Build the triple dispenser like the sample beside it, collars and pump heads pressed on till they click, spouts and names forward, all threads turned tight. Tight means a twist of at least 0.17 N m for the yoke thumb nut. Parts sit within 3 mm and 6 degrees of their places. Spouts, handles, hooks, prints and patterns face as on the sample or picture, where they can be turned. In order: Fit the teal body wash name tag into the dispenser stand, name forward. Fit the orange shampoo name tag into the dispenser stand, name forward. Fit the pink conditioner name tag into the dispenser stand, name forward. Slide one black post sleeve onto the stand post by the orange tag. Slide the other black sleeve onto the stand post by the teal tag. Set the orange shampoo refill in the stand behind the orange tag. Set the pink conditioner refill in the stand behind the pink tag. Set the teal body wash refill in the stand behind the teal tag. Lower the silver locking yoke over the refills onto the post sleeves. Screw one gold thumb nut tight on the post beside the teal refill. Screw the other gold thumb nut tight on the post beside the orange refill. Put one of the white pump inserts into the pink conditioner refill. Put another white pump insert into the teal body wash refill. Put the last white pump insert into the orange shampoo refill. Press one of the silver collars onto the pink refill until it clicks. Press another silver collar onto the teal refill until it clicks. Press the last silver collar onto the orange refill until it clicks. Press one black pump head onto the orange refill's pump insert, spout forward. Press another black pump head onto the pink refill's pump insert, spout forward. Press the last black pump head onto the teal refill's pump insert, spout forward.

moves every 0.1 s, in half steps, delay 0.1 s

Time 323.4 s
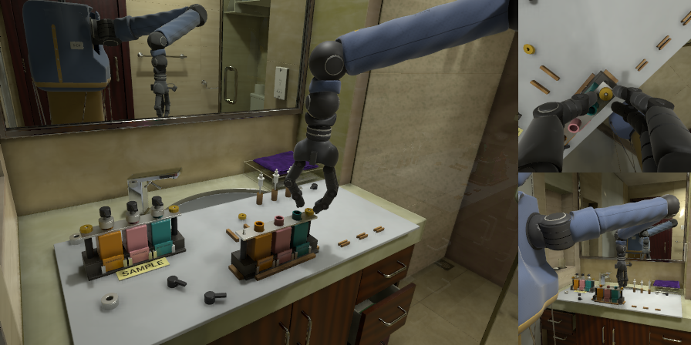C522 R538603453501600500599499485025t500476677i515523678m485523678e637475444

R501496496500462500500
R499496496
hold
hold
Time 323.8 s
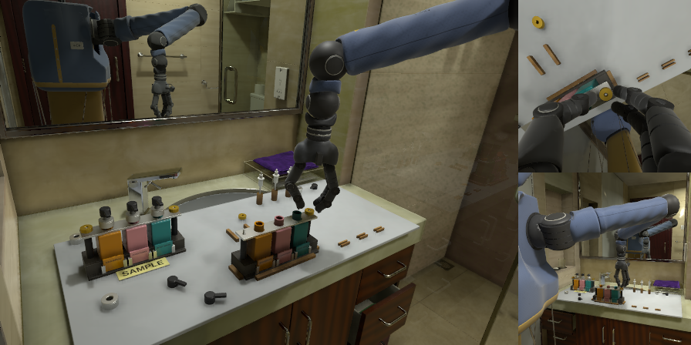C522 R538603453501600500600499501025t500476677i515523678m485523678e637475444

R500508498t500505500i500495500m500496500
R500518498
R500516498t500505500
R500506498500504502500t500501500i500499500m500501500
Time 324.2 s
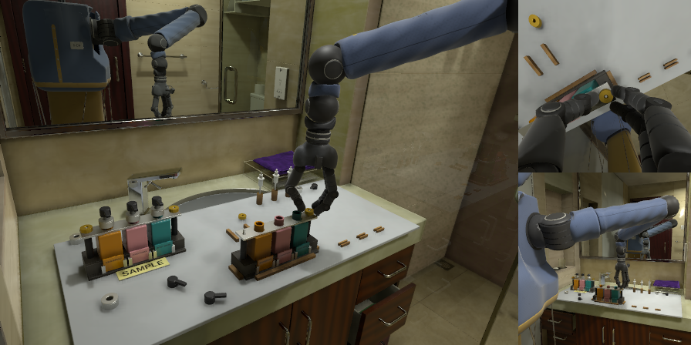C522 R538606453501600500600499501016t500480677i515519678m485519678e636477445

R500500498500528502500t500506498i500496499m500497499
R502500498500556500500t500512495i500490496m500491497
R502500500500578500500t500518492i500485494m500486495
R500498500500590500500e502514502
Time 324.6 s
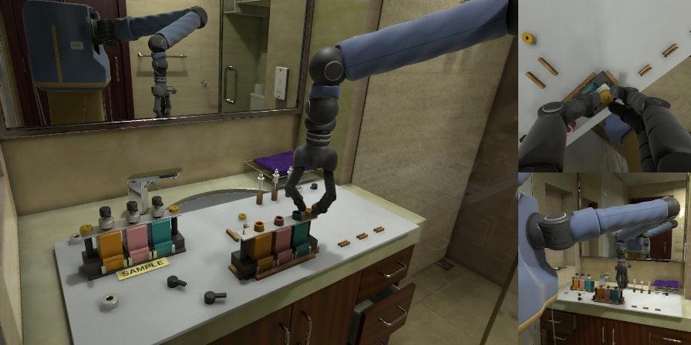C522 R538606454500600500594500467011t500483675i515517677m485516676e638479445

R502498498500596500500
R502498498500598498500t500513495i500488496m500492497
R504498497500598500500t500509497i500491498m500495499e502514502
R504500497500598500500t500505499i500495499m500498500
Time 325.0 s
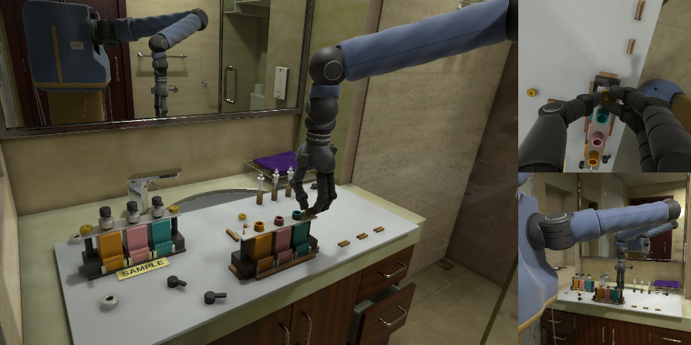C522 R538606454500600500551500414010t500484675i515517677m485516677e639481445

R504498497500600500500t500502499i500498499m500501500
R504500497500598500500t500502499i500498499e504516501
R503500495500598500500
R501498496500598500500
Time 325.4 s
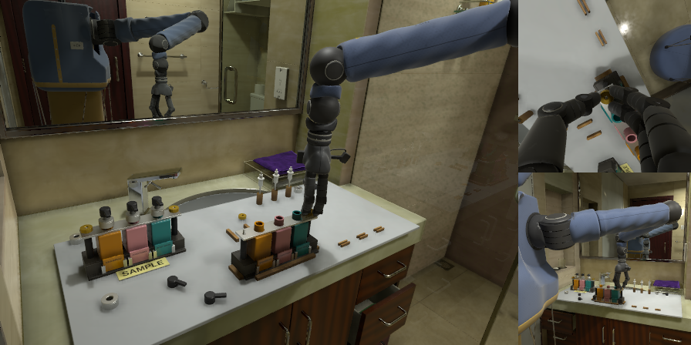C522 R539606454500600501482501402013t500482676i515517677m485517677e640484445

R501498496498598500500e504514501
R501500496498600500500
R501500496500598500500
R501498496500596498500m500499500e502512502
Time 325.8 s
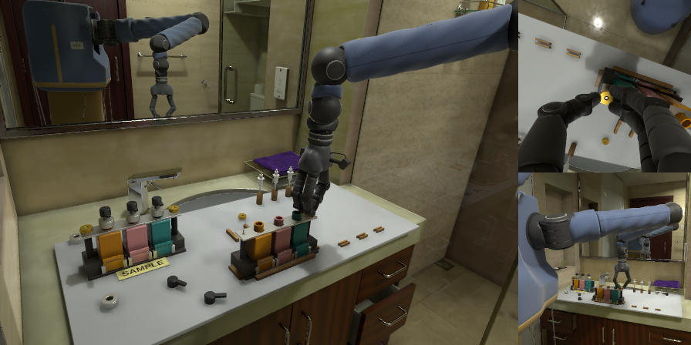C522 R539606454500600500423500437012t500482676i515517677m485518677e641487445

R501498494500598500500
R499498494500598500500m500498500e504512501
R499498496500598500500i500499500
R499500496500598500500e502510502
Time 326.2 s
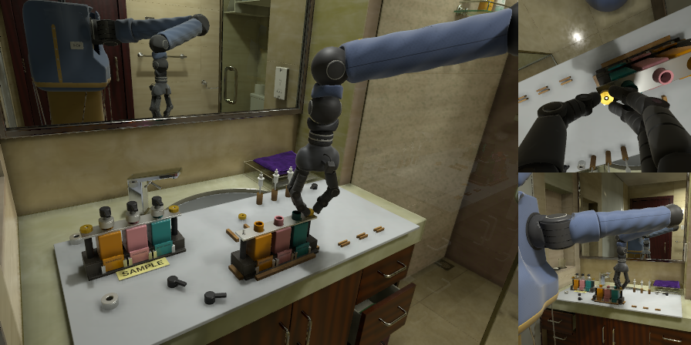C522 R539606453500600500400500503012t500482676i515515677m485518677e642488446

R499500496500598500500
R499500496500596500500e498510500
R499500496500598500500
R499498496500596500500
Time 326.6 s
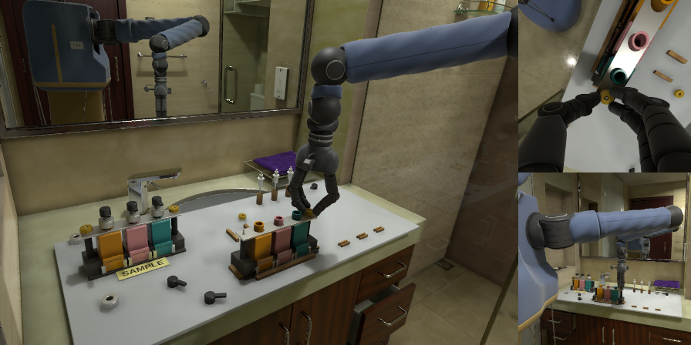C522 R539606453500600500426500567012t500482676i515516677m485517677e642490446

R499498496500586500500e498508500
R499498496500570500500
R500498498500540500500
hold
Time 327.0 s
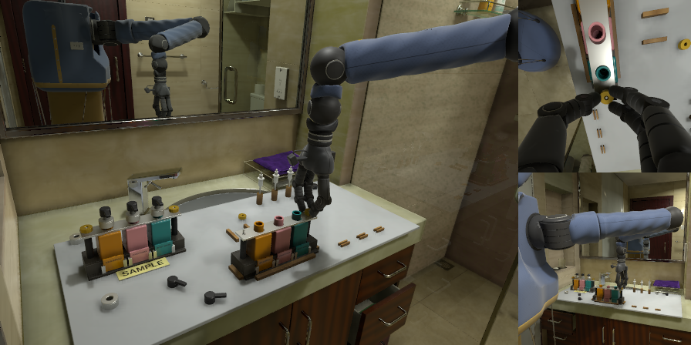C522 R539606452500600500467500594012t500482676i515516677m485518677e642491446

hold
hold
Rt500501500m500499500
Rt500499500i500501500m500501500
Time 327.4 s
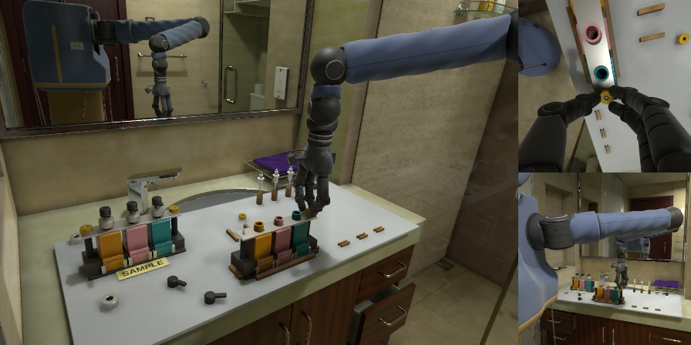C522 R539606452500600500468500595012t500482676i515516677m485518677e642491446

Rt500498500i500502500m500502500
Rt500496500i500504500m500504500
hold
Ri500504501m500502500
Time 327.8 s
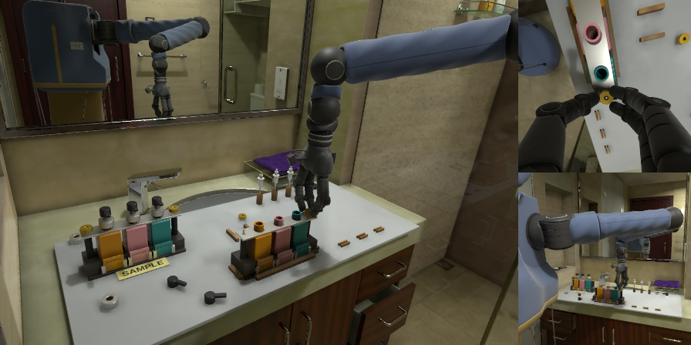C522 R539606453500600500468500595018t500479676i515518677m485521677e642491446

R499496496i500503501
R499494496500496500500i500503501
R499490496500474500500i500501500
R502484498502446500500t500499500i500501500m500501500
